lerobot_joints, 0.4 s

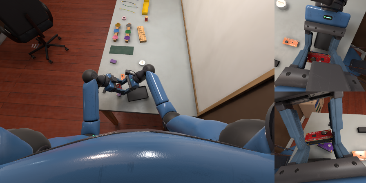R joints -17 15 81 53 -92 96, 463 86 863, -21 77 -60, 97 26 -1, 64. L joints 1 1 112 37 -100 -65, 463 87 896, 15 -60 -79, -97 -25 0, 64. Torso joints 680. Camera 92 -2 1585, 43 -2 -90, -4 -100 0
{"right_j1.pos": -16.7, "right_j2.pos": 14.9, "right_j3.pos": 80.6, "right_j4.pos": 53.3, "right_j5.pos": -92.0, "right_j6.pos": 95.8, "right_grip.pos": 68, "left_j1.pos": 0.7, "left_j2.pos": 0.8, "left_j3.pos": 112.2, "left_j4.pos": 37.4, "left_j5.pos": -100.0, "left_j6.pos": -64.8, "left_grip.pos": 68, "t1.pos": 680.4}

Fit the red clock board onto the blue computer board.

{"right_j1.pos": -16.6, "right_j2.pos": 15.1, "right_j3.pos": 81.6, "right_j4.pos": 55.0, "right_j5.pos": -92.8, "right_j6.pos": 95.9, "right_grip.pos": 53, "left_j1.pos": 0.2, "left_j2.pos": 1.4, "left_j3.pos": 114.3, "left_j4.pos": 35.8, "left_j5.pos": -102.0, "left_j6.pos": -63.2, "left_grip.pos": 84, "t1.pos": 680.4}
